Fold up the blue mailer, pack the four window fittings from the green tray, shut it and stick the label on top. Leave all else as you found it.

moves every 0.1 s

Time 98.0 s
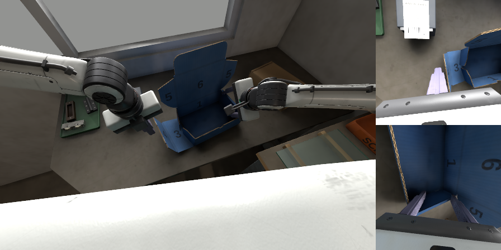C559 R541618350487580559475440576082e618544287 L468610310504598518588488545000e395519283 E493559

hold
L501503502
hold
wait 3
L501502503
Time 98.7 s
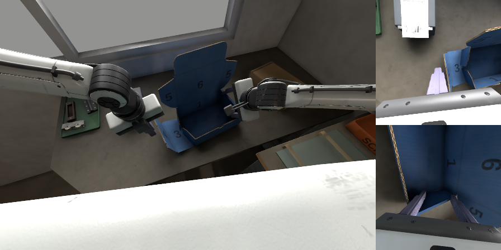C559 R541619350487580559475440576082e618544287 L468612310504598518589488545000e396520284 E493559

L501502504
hold
hold
L516515508507502485532
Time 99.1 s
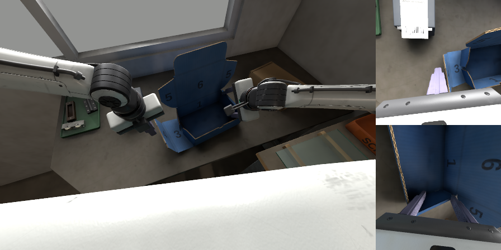C559 R541619350487580559475440576082e618544287 L468612311504598518588488545000e397520284 E493559

L530525512513503471540
L525512509510502476540
L517494508505501488540
L518489511504502491523
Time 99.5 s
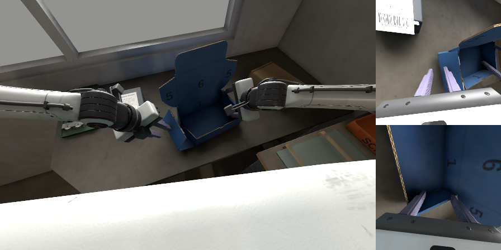C559 R542619350488580559475440576082e618544287 L478617314534589531581456538043e387531278 E493559

L520492514505502489500e497507497
R502519496 L523496515504501490500e503508504
L526497515502500493500
L518499511501500496500
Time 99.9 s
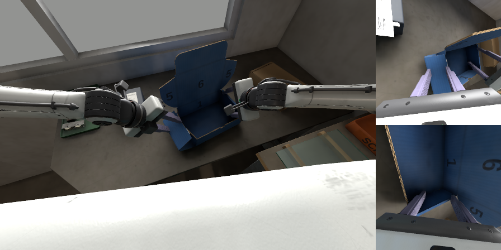C559 R541619350488580559475440576082e618544287 L488614320546582535575443534048e388534279 E493559

hold
hold
hold
L501493502500500500478
